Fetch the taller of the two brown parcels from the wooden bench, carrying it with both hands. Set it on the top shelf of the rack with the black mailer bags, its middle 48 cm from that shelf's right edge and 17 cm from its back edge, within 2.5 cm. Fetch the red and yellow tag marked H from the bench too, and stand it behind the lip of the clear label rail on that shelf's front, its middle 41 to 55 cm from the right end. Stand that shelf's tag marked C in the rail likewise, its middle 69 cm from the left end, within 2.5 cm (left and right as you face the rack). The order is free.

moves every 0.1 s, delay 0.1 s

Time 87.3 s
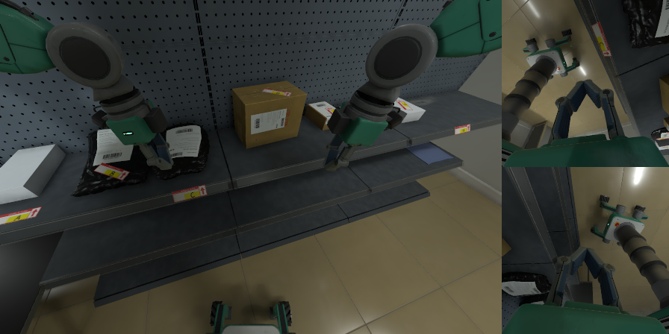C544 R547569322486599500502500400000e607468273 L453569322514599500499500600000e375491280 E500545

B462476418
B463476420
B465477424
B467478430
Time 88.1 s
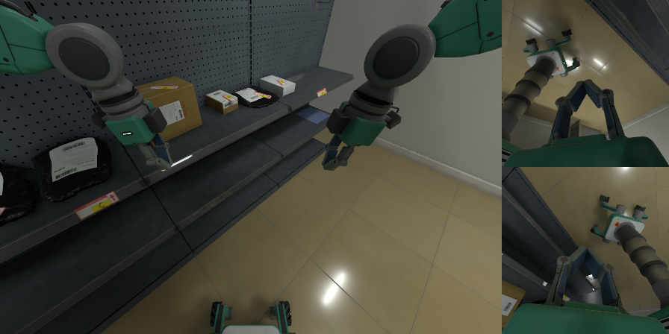C544 R546569322486599500502500400000e605468274 L452569322514599500499500600000e373492280 E500545

B490493477
B495497489
B499496493
B500492487
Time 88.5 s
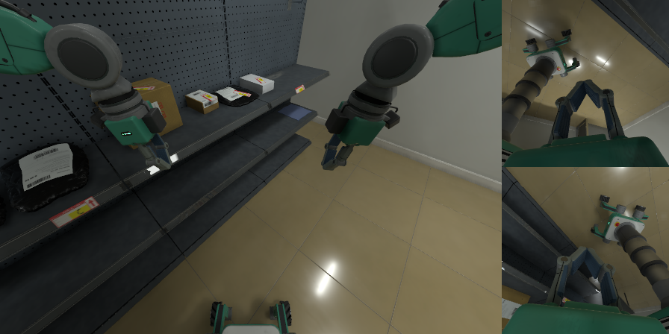C544 R546569322486599500502500400000e605468274 L452569322514599500498500600000e373492281 E500545

B498485475
B497477463
B496470452
B495465443
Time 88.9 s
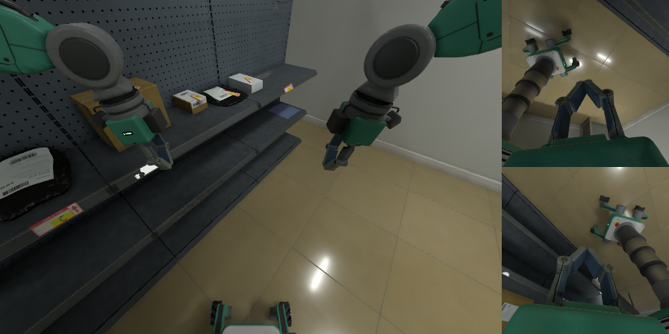C544 R548569322487599500502500400000e610468274 L453569322515599500499500600000e378492280 E500545

B493460434
B492457427
B491455423
B491454420
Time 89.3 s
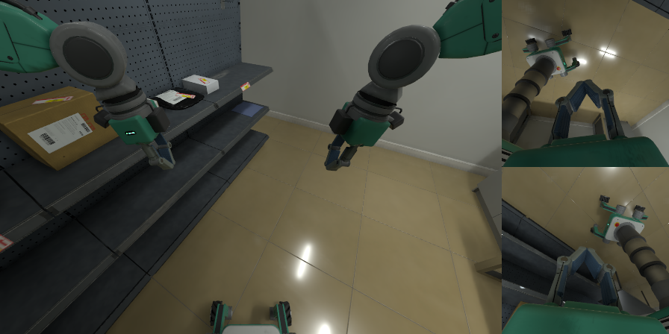C544 R548569322486599500502500400000e609468273 L454569322514599500499500600000e377491280 E500545

B491453419
B491453419
B491454422
B492457427
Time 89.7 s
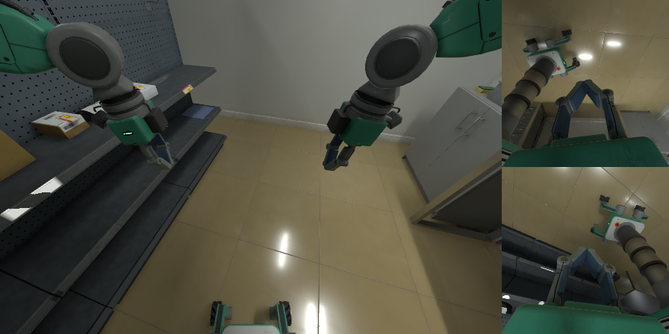C544 R547569322486599500502500400000e607468273 L453569322514599500499500600000e375492280 E500545

B493461433
B494466441
B495471451
B497477462
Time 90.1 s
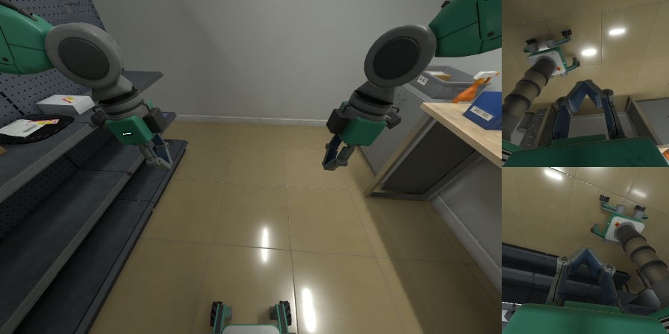C544 R546569322486599500502500400000e607468272 L452569322513599500499500600000e375492282 E500545

B498484473
B499492485
B500496493
B504495490
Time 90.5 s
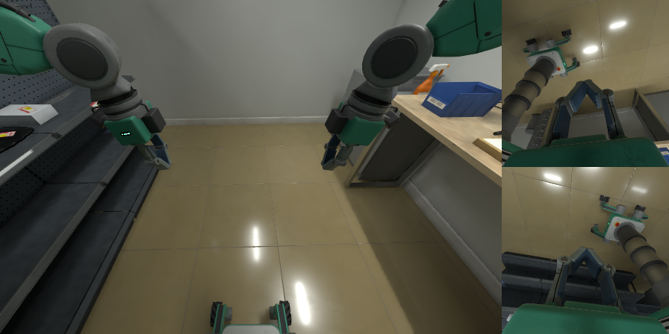C544 R546569322486599500502500400000e603468274 L451569322514599500498500600000e372492280 E500545

B508491479
B512485467
B515479457
B518473447
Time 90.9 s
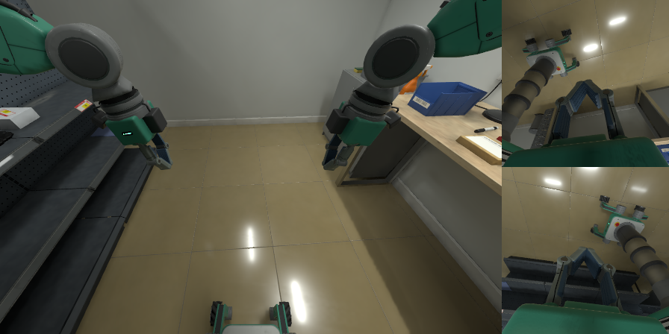C544 R548569322487599500502500400000e611468273 L453569322515599500499500600000e380492284 E500545

B520470438
B523467430
B525466424
B526464421
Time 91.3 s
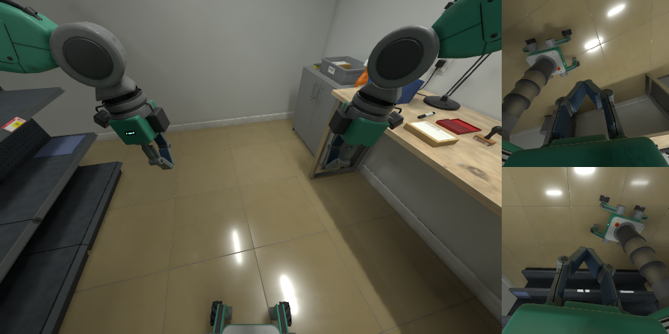C544 R548569322486599500502500400000e609468274 L454569322514599500499500600000e377491281 E500545

B526462419
B526461418
B525462419
B524464423
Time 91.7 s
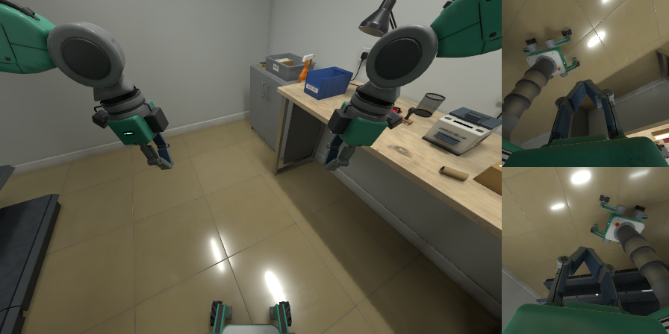C544 R548569322486599500502500400000e611468272 L453569322514599500499500600000e380491285 E500545

B523467428
B521470434
B519474443
B516478452
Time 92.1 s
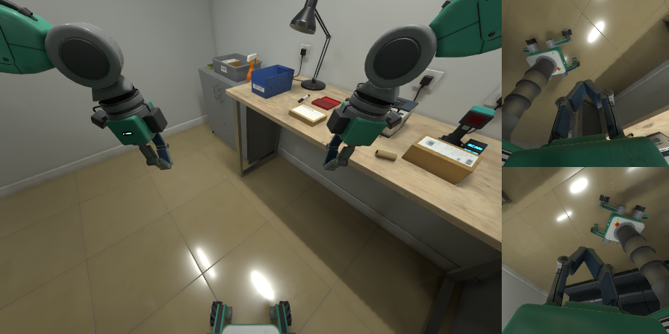C544 R547569322486599500502500400000e606468273 L452569322514599500499500600000e374492280 E500545

B513483462
B509488474
R497498498 B505493486
B503498493
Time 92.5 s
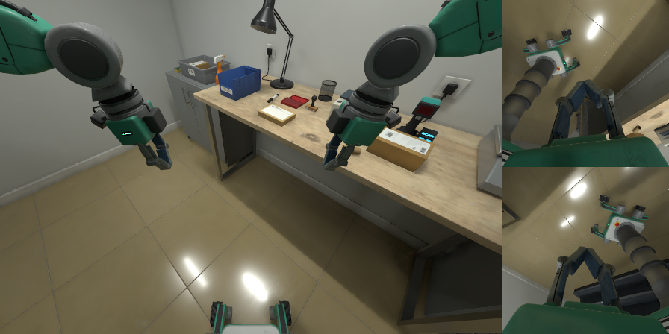C544 R546569322486599500502500400000e605468273 L452569322514599500499500600000e373492280 E500545

B505500490
B511499479
B519497467
B525496456
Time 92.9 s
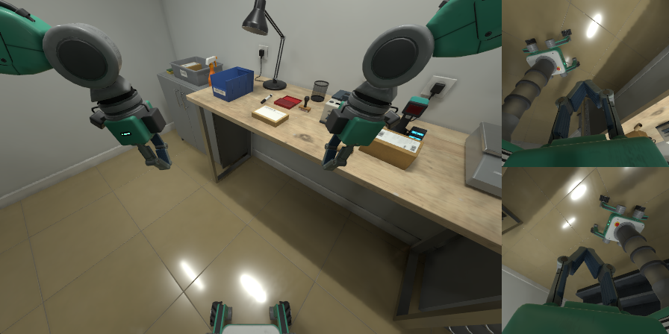C544 R547569322487599500502500400000e608468275 L452569322515599500498500600000e376492284 E500545

B530495446
B535495438
B539495430
B542494424
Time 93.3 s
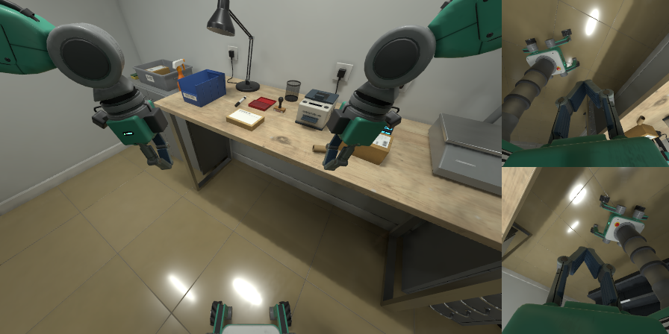C544 R547569322486599500502500400000e607468274 L453569322514599500499500600000e376492281 E500545

B544493421
B546493419
B546492418
B545492419
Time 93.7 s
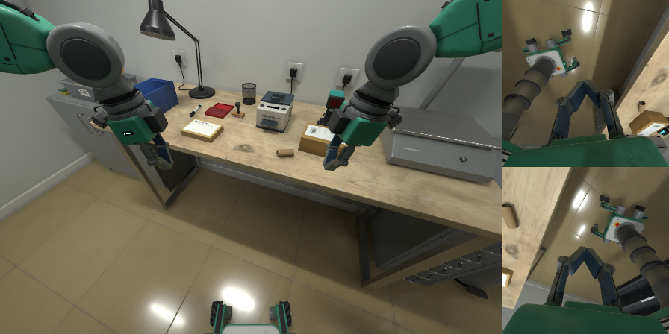C544 R547569322486599500502500400000e607468274 L453569322514599500499500600000e376492280 E500545

B543493422
B540494427
B536494435
B531495443
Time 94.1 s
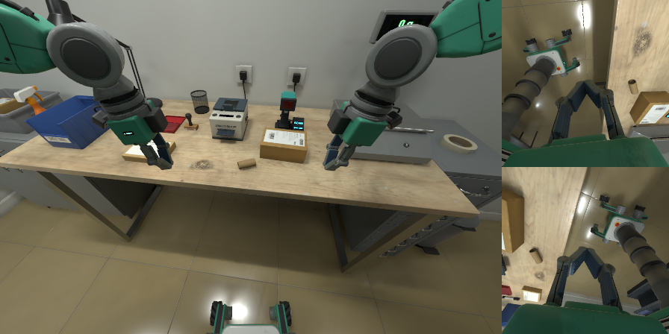C544 R547569322486599500502500400000e608468273 L453569322514599500499500600000e377491284 E500545

B526497452
B521498462
B515498474
B508499486
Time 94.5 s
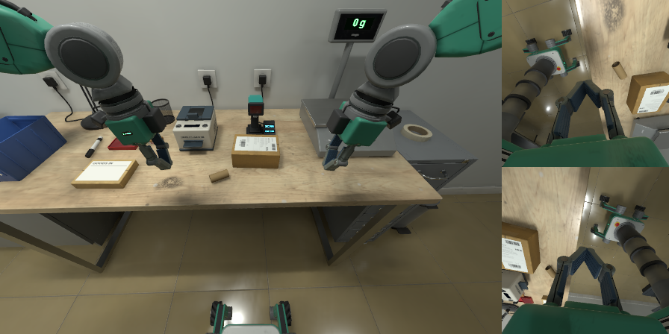C544 R547569322486599500502500400000e606468273 L452569322514599500499500600000e374492280 E500545

hold
hold
hold
hold
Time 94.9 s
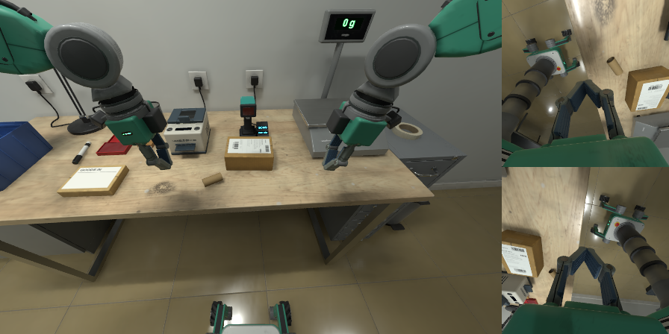C544 R547569322486599500502500400000e606468274 L452569322514599500499500600000e374492280 E500545

hold
hold
hold
R499501504 L503501504
